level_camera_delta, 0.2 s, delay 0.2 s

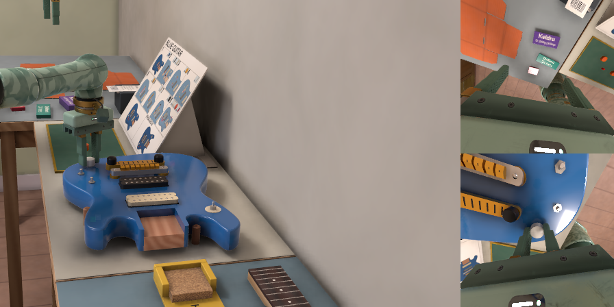R -301 554 1434, 0 100 0, -69 0 -72, 25. L -565 335 2123, 0 100 0, 47 0 -88, 110. Base. Camera 627, 2 34 94, 100 -7 0

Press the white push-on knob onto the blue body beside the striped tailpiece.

R499509500500500500492 L500500500 B500500500
